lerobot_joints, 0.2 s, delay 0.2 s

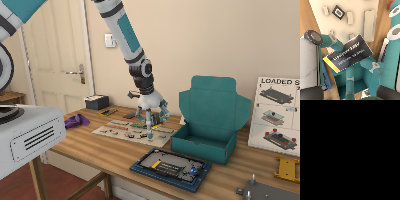R joints 18 39 109 2 12 49, 622 -180 104, 34 -10 -94, 32 -92 22, 49, tips 0 -34 135, 102 -33 138, 18 25 132, -18 26 133, -100 -33 139. Torso joints 742. Base. Camera -210 -449 442, 91 32 -27, 32 -95 -4
{"j1.pos": 18.0, "j2.pos": 38.7, "j3.pos": 108.9, "j4.pos": 1.8, "j5.pos": 11.8, "j6.pos": 49.4, "grip.pos": 31, "thumb_x.pos": 0.0, "thumb_y.pos": -34.2, "thumb_z.pos": 135.0, "index_x.pos": 101.6, "index_y.pos": -33.3, "index_z.pos": 137.9, "middle_x.pos": 18.1, "middle_y.pos": 25.3, "middle_z.pos": 132.4, "ring_x.pos": -18.3, "ring_y.pos": 25.7, "ring_z.pos": 133.0, "little_x.pos": -100.3, "little_y.pos": -32.8, "little_z.pos": 138.6, "t1.pos": 742.2, "forward.pos": 0.0, "left.pos": 0.0, "turn_left.pos": 0.0}

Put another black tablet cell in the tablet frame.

{"j1.pos": 21.2, "j2.pos": 34.4, "j3.pos": 116.3, "j4.pos": -0.1, "j5.pos": 9.5, "j6.pos": 88.3, "grip.pos": 21, "thumb_x.pos": 0.0, "thumb_y.pos": -30.9, "thumb_z.pos": 132.7, "index_x.pos": 100.8, "index_y.pos": -32.8, "index_z.pos": 138.3, "middle_x.pos": 17.9, "middle_y.pos": 22.4, "middle_z.pos": 131.4, "ring_x.pos": -18.0, "ring_y.pos": 24.5, "ring_z.pos": 131.7, "little_x.pos": -100.4, "little_y.pos": -32.9, "little_z.pos": 138.5, "t1.pos": 742.2, "forward.pos": 0.0, "left.pos": -0.1, "turn_left.pos": 0.0}
